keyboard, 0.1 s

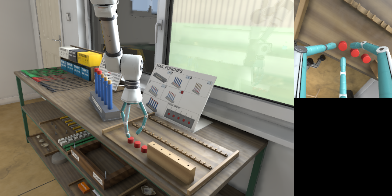R -49 451 807, 0 100 1, 68 1 -73, 41, tips 0 -27 199, 23 14 200, -23 13 199. Base. Camera 509, 1 34 94, 100 -4 0

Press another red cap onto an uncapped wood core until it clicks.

> x1
